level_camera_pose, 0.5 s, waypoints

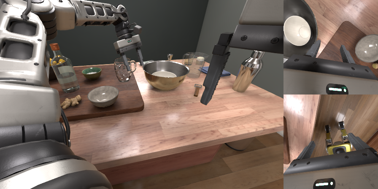R 144 98 103, 0 100 0, 72 0 -70, 110. L -32 189 528, 30 94 -16, -81 16 -57, 65. Camera 359, 0 56 83, 100 0 0
R536525276500600500572500430110 L492547382530594484419516443065

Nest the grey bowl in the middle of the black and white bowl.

L471552367538588472429508430068
